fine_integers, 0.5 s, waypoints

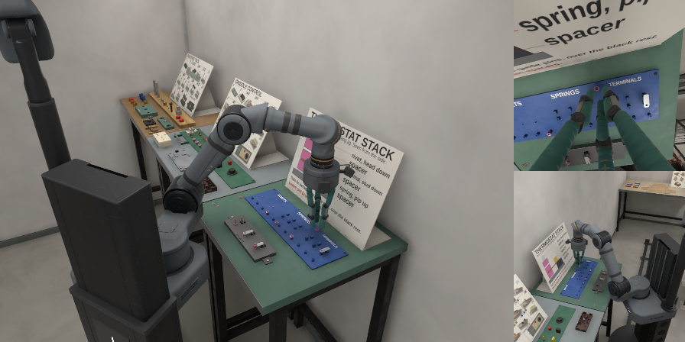R 372 -325 43, 1 0 -100, -5 -100 0, 19. Base. Camera -506 -617 713, 76 43 -48, 49 -87 -1
37219,-32468,4292,-31380,742,-98,1887,0,0,0

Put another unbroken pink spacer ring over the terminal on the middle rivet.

37904,-32372,2008,-31395,751,-103,1886,-6,1,3
